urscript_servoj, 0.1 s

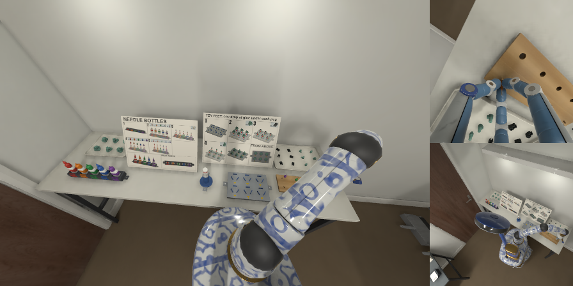R joints 65 51 -4 77 5 54 -151, 278 -515 811, 1 2 -100, 16 99 2, 4, tips 0 -10 146, 9 5 146, -9 5 146. Torso joints 483. Base. Camera 18 135 1507, 67 -14 -73, -20 -98 0
servoj([1.1311, 0.8844, -0.0743, 1.3360, 0.0878, 0.9381, -2.6408])
rq_move(247)
set_thumb([0.000, -0.010, 0.146])
set_index([0.009, 0.005, 0.146])
set_middle([-0.009, 0.005, 0.146])
set_torso([0.483])
set_base([0.000, 0.000, 0.0000])

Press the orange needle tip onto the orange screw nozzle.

servoj([1.1295, 0.8743, -0.0782, 1.3373, 0.0907, 0.9467, -2.6260])
rq_move(255)
set_thumb([0.000, -0.005, 0.144])
set_index([0.002, 0.001, 0.143])
set_middle([-0.004, 0.002, 0.142])
